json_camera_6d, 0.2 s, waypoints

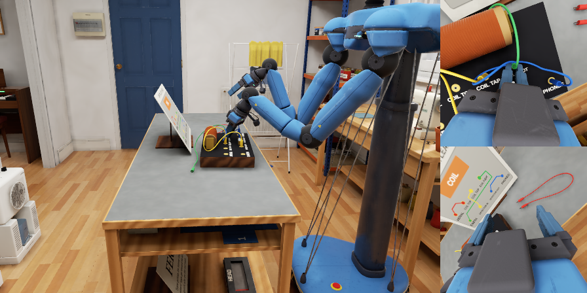R 80 -269 1690, -72 56 40, 50 2 87, 94. L 34 -56 1535, -43 75 51, 51 -26 82, 11. Base. Camera 493, 1 -95 -31
{"right": {"position": [0.080, -0.269, 1.690], "rotation": [-0.475, -0.828, 0.298, 0.501, 0.024, 0.865], "gripper": 0.094}, "left": {"position": [0.034, -0.056, 1.535], "rotation": [-0.747, -0.610, 0.263, 0.505, -0.264, 0.821], "gripper": 0.011}, "base": [0.000, 0.000, 0.000]}

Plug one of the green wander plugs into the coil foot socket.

{"right": {"position": [0.078, -0.269, 1.691], "rotation": [-0.476, -0.827, 0.298, 0.501, 0.024, 0.865], "gripper": 0.094}, "left": {"position": [0.033, -0.054, 1.537], "rotation": [-0.757, -0.595, 0.270, 0.505, -0.270, 0.820], "gripper": 0.025}, "base": [0.000, 0.000, 0.000]}
